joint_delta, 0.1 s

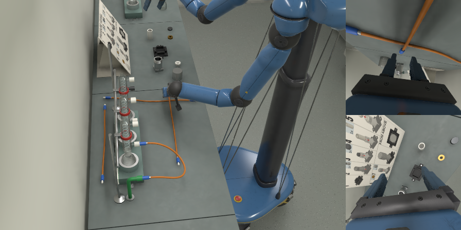R joints 52 36 83 13 -101 -170, 491 -666 1083, 37 -10 -93, -80 -54 -25, 94. L joints -32 12 71 39 -60 -66, 452 -166 854, 6 -69 -72, 100 8 1, 38. Torso joints 772. Base. Camera 643 1377 2213, -10 -71 -70, -99 12 1

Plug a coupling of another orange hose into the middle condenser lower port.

R500501498500501500500 L487522451503520493500 B500500500
